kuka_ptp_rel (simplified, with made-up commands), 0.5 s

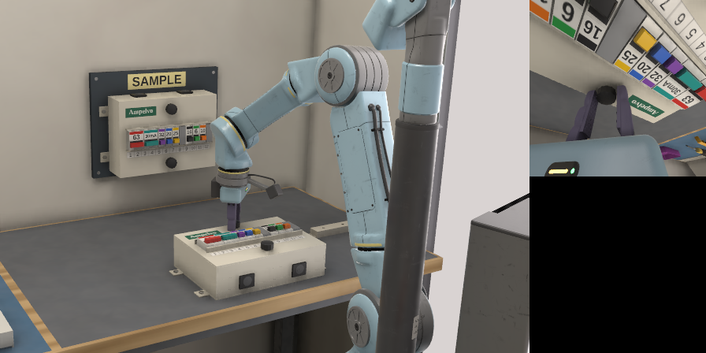R joints 24 17 18 108 -24 65 -53, 494 -79 85, 0 0 -100, -52 86 0, 29. Torso joints 393. Base. Camera -511 980 621, 63 -72 -28, -75 -66 4

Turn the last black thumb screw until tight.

PTP_REL {A1 8.98, A2 0.49, A3 9.24, A4 0.66, A5 -3.54, A6 0.11, A7 -52.88}
GRIP(19.5)
